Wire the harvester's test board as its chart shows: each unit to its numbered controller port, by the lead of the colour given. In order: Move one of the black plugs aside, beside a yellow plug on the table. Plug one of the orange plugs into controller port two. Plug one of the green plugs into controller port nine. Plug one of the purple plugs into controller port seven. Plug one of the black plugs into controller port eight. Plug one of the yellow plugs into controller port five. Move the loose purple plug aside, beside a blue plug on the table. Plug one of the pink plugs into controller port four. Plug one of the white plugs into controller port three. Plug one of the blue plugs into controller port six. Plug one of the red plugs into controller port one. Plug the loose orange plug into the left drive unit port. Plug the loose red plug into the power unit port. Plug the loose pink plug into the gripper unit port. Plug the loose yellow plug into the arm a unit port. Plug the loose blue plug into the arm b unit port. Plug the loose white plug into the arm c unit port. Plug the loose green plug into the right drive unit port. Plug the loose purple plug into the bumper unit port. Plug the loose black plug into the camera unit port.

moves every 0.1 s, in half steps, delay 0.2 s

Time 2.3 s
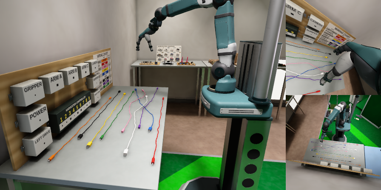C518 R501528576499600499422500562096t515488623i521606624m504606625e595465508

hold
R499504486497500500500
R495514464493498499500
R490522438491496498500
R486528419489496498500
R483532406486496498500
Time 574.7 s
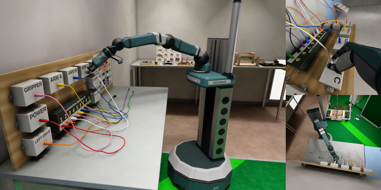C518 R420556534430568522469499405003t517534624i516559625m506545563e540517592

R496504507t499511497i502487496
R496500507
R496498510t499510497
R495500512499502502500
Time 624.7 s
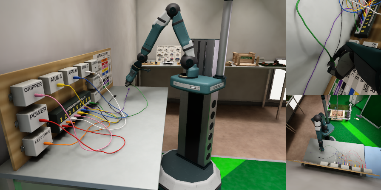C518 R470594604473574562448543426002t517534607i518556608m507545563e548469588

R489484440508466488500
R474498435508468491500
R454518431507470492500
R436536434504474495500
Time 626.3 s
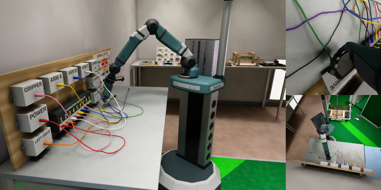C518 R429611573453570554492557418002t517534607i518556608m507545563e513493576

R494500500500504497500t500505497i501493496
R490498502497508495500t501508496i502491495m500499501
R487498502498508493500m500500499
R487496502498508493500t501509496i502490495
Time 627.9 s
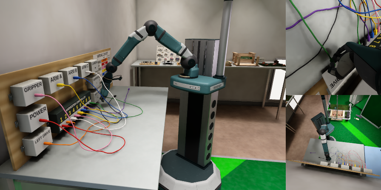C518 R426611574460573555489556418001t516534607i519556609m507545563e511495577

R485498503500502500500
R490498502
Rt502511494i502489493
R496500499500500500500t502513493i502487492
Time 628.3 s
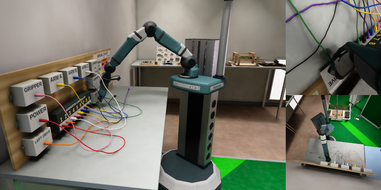C518 R423611574460573556487556418001t517534607i519556609m507545563e510497577

Rt502515492i503486491
Rt501516490i503484489
Rt501518489i504483488
Rt501519488i504482487
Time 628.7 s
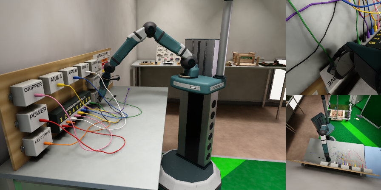C518 R422611574460573556487556418001t518534607i519556609m507545563e509497577

hold
R493500502501502496500
R489500504501504493500
R486498504499504492500
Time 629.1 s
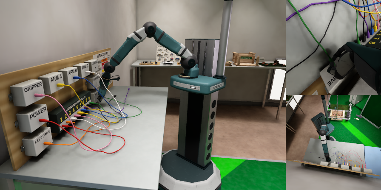C518 R422611574460573556487556418001t518534607i519556609m507545563e509497577

R485498503499504492500
R482496503499504492500
R483496504499504492500
R486496507
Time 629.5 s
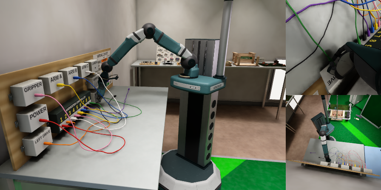C518 R421611574466575556489556418001t519534607i519556609m507545563e508500577

R489498506500502500500
R492500503
R491500498
R492500501
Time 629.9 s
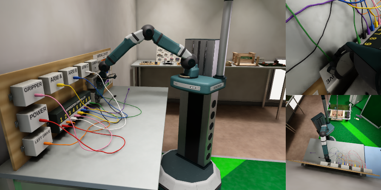C518 R420611574470577557490557418001t519534607i519556609m507545563e506502577

hold
hold
R499500502500500500500
R503500500
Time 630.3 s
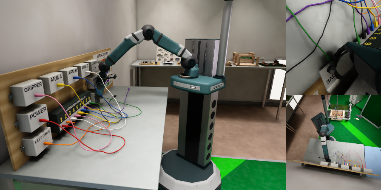C518 R420611574470577557489557418001t519534607i519556609m507545563e506502577

R506500500
R507500498t499517490i503483488m500501499
Rt499514492i503485490
Rt500516490i503484488
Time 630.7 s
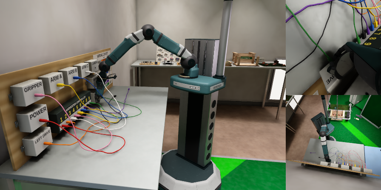C518 R420611574470577557489557418001t519534607i519556609m507545563e507501577

Rt501518489i504483487
Rt501519488i504482486
R501500498
Rt501517489i504483487
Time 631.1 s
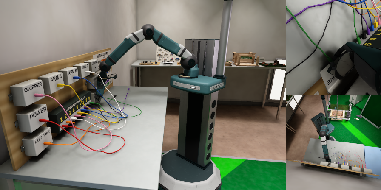C518 R421611574471577557489557418002t517534607i519556609m507546562e507501577

R508500499t500514492i503485490
R518500500t500512493i503487491
R535496499t500511494i502489492
R548494502499502502500t500508496i501491494
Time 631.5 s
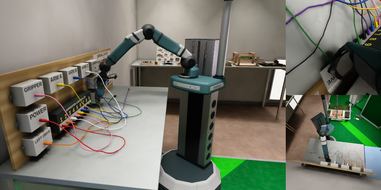C518 R422611574471577557489557418002t517534607i519556609m507546562e507501577

R546496514495514506500t500504497i500494496
R539500526491526511500t501505497
R528502532490532512500i502493496
R521502534488534511500t502507496
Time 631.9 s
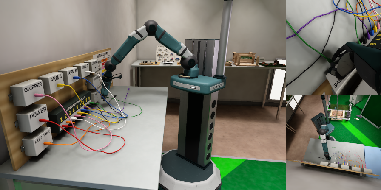C518 R430610575471577557485555418002t515534607i518555608m507546562e512494577

R518504534487534512500
R517504536488532514500
R517502536488532514500t501506497i500494497
R518504534487532515500t501505497i500495497
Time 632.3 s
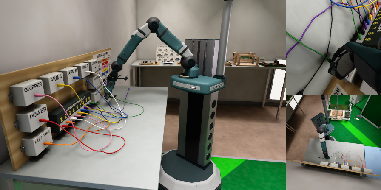C518 R436611582478580556460545420002t516534607i520555608m507546562e515490581

R518504534485532514500t501503498i500496498m500499501
R517502536485532514500m500499502
R517502536485532514500
R517504536485530514500m500500502
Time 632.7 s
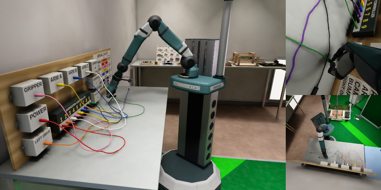C518 R440612589482583553437532429002t516534607i519555608m507545563e518487584

R517504536485530514500
R520504535484530515500
R520502535486530517500
R518504537484530515500
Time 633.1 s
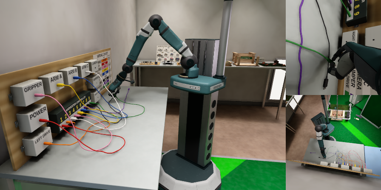C518 R444613596485587547420517443002t516533607i519555609m507545565e520486588

R518510537484530515500
R518518534484528515500
R515530526490520512500
R508538518493512508500
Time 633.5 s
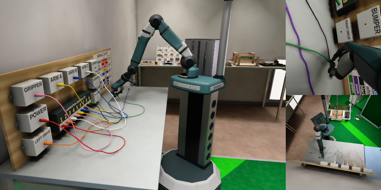C518 R448614603485591539408501462002t516533607i519555609m507545565e520486592

R503536508
R502526504
R502516501504496501500
R500512500509494502500
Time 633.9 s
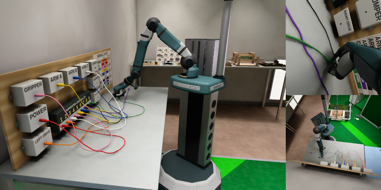C518 R450621607483592535404493472002t516533607i519555609m507545565e515491595

R500510500509492502500t501504498m500499501
R500510500509492502500t501503498i500497498
R500508500507494501500t500501499i500498499m500501500
R500506500506494502500t500499500i500501500m500501499
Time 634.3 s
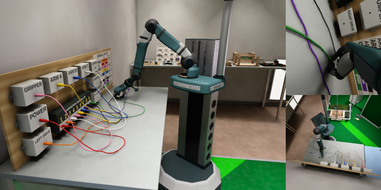C518 R449623607480590539406493468001t516534607i519556608m507545565e514493595

Rt500496500i500502500
R498504499504496501500t500494500i500505500
R498500499504496501500t500494501i499508500m500499504
R501500498504496501500t501496501i499508500m500499506
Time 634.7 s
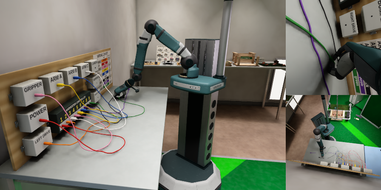C518 R449624607477588542407493464003t516533606i519557608m507545565e513494595

Ri499503500
Rt502499500m500500505
Ri500498500
Rt502499500m499500503
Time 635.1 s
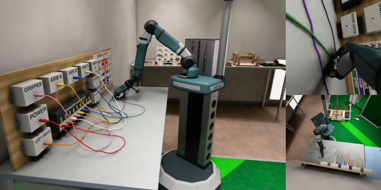C518 R449624607475587543408493461012t516528607i518565608m507544570e513494595

hold
Rt502500500
R503498497502498501500
R505498491503496503500
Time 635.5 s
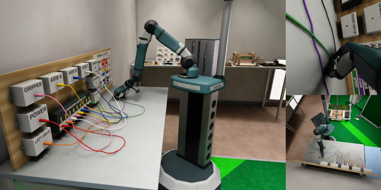C518 R449624607475587543408493461011t517527606i518563608m506544574e513494595

R506498487506494502500
R509498484506492502500t499501500
R507500485506492502500t499503500
R508504488503494503500
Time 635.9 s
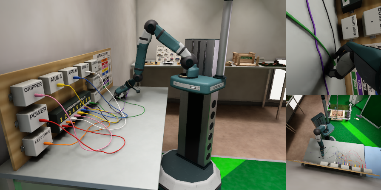C518 R450623606473585545409493458011t519527606i518563608m506544574e513494594

R504506493502498501500
R500506497
Rt501501500
hold
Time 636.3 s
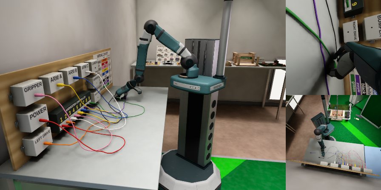C518 R452624603470584546411493455009t517530606i518563608m506544574e512494593

Rt502504501i501495500
Rt501504501
Rt501504501i500495500
Rt501503500i500495500
Ri500495500
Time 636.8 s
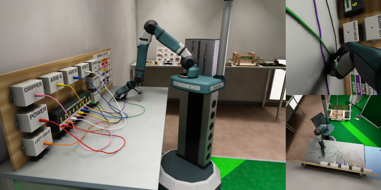C518 R451624603470584546411493454004t517533606i519560608m506544574e512494593

Rt501502500i501495500
Rt501497500i501495500
Ri501495500
Rt501500500i500499499
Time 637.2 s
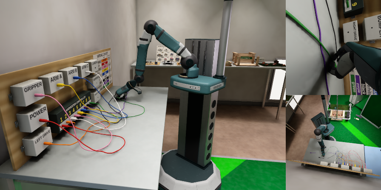C518 R451624603470584546411493454000t517536606i519556608m506544574e512494593

Rt500504499i500498498m500500499
Rt500506498i500496497m501500497
Rt501505498
Rt501505498i501495498m500500497
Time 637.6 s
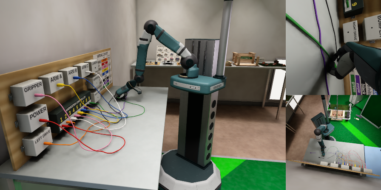C518 R451624603470584546411493455000t517535606i519554607m506544574e512494593

Rm500500497
Rm500500497
Rt501506498m500500497
hold
Rm500500497
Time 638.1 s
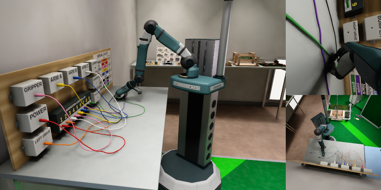C518 R451624603470584546411493454000t517535606i519554607m507544569e512494593

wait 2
R500494500t501507497i501494497m500500497
R500480500i501493497m500501498
R498460496504496498500m500501498
R496446489507490495500t501505498i501495498m500501499
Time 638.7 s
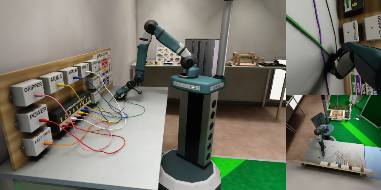C518 R451624603470584546411493454000t517536606i519554608m507544565e512494593

R493458478512482489500t501504498i501496498
R491478468517476486500m500500501
R487490463519472484500
R487494463519472484500
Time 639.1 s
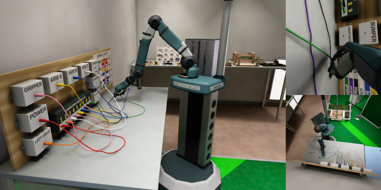C518 R451614600470582548415499448000t517536606i519554608m507545563e519486590

R487494463517472486500
R489494461517472486500
R489494461517470486500
R489494461517470486500
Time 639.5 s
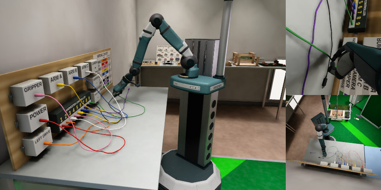C518 R448613592468578553430518431000t517536606i519554608m507545564e521485585

R490494462517470486500
R490494462517470486500
R489494461516470488500
R487496463516470488500t501505498
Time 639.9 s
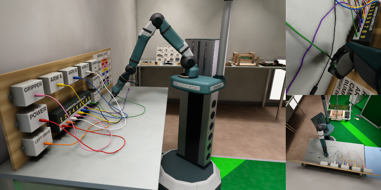C518 R446611585464575555447533421000t517536606i519554608m507545564e521484582

R475498462516470488500
R460502463513472488500
R450506470509480492500
R447508478504490498500t501506498i501495497
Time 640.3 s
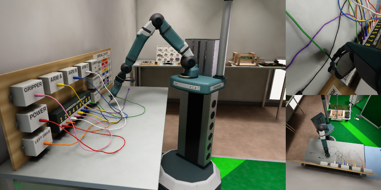C518 R442610578458572555470547417000t517536606i519554608m507545564e520486579

R467506490t501506497i501494496m500500499
R488502495t501507497i501493496
Ri501494497
Rt501504498i501496498
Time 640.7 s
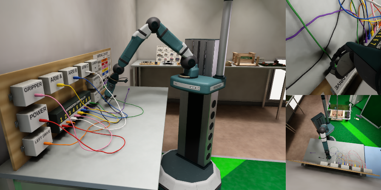C518 R432612573455571554480551417000t517536607i519554608m507545564e515491577

R499500502500498500500
R487498502501496496500m500500501
R477496502504496493500
R476498500502498494500
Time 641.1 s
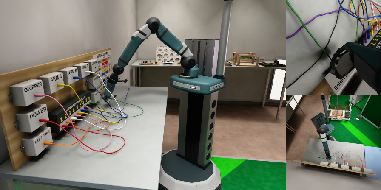C518 R432612573455571554480551417000t518536607i520554608m507545563e515491577

R483498501
R489500501
R490500502
Rt500505498i500496497
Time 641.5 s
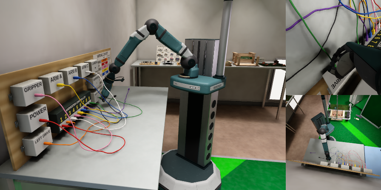C518 R427611573457572555483553417000t518536607i520553608m507545564e513493577

Ri500495497
Rt499506498i500494497m500500499
Rt500507497i501493496
Rt500508496i501492495
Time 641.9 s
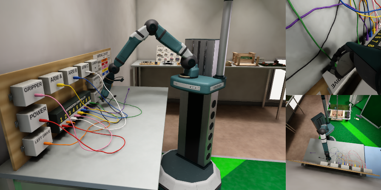C518 R427611574457572555483554417000t519537606i519553608m507545564e512494577

R504500498t500508496i502492495
R513502498500500497500
R513500498499504489500t500505498i501494497
R508500499497510482500t500503499i499496498
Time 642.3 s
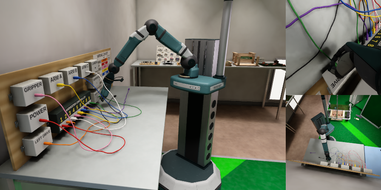C518 R427611573457572555483553417000t518538606i519553608m507545563e513494577

R502500501498512477500
R500498500498512477500m500500501
R498498499499508486500
hold
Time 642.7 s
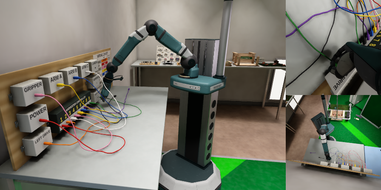C518 R429612573468576556485555418000t517537606i519553609m507545563e511495576

hold
hold
R499504504
R499508507500502500500
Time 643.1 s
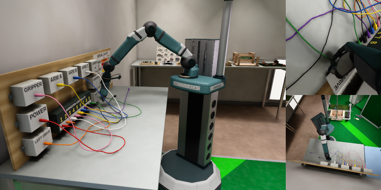C518 R429611573475578557485555418000t517537606i519553609m507545564e510497576

R499510507
R499508507
hold
R500502503
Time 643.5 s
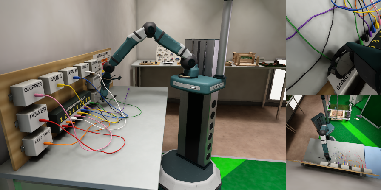C518 R429613575476578557485555418000t517537606i519553609m507545564e509498577

hold
hold
R497498500
R494498500
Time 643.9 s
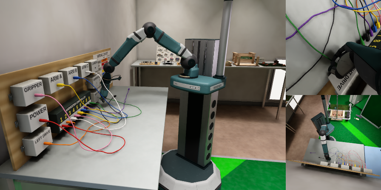C518 R429614575476578557485555418000t517537606i519553609m507545564e509498577

R493500502
R493500502
R494500500
R494500500
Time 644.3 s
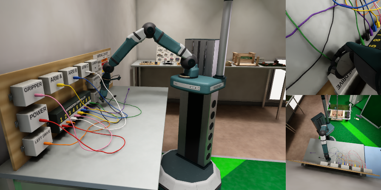C518 R428613575476578557485555418000t517537606i519553609m507545564e508499577

R494500500
Rt500505498i501495497
Rt500506497i501494496
Ri501493496m500500499
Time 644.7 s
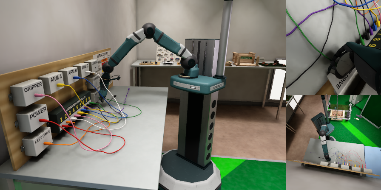C518 R427613575476578557485555418000t518537606i519553609m507545564e508499577

R497498500t501508496i502492495
R497496497
R497494497
R498494496500498500500t500508496i500492495
R497492495
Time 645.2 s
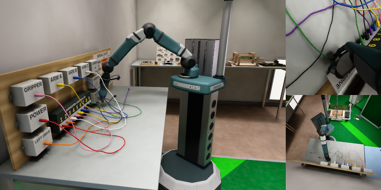C518 R427613575476578557485555418000t519537606i521552608m507545563e508499577

R497492495
R495492496
R495494496
R495494496
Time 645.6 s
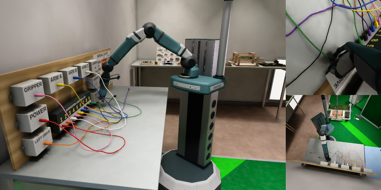C518 R427612574475578557485555418000t519537606i521552608m507545563e509499577

hold
hold
hold
R494496498t501512493i501489492
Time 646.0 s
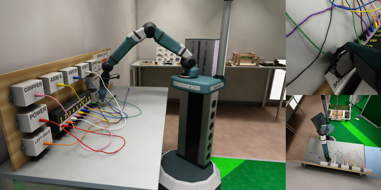C518 R427611574475578557485555418000t519537606i521553608m507545563e509498577

R493496496t501513493i501488492
R490496496i502487491
R487496499
R486494501t501513493i503487491
